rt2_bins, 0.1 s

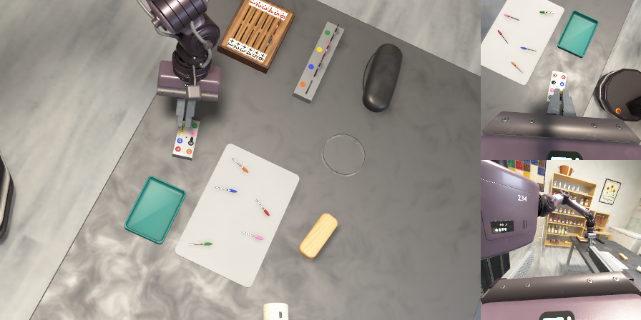R 364 -50 279, -49 87 -7, 83 49 27, 110. L 361 599 69, 34 -20 -92, -50 -86 0, 4. Camera 838 281 1388, -25 27 -93, 45 89 13

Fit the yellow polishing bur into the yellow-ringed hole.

0 128 128 128 128 128 128 0 128 128 127 128 128 122 255
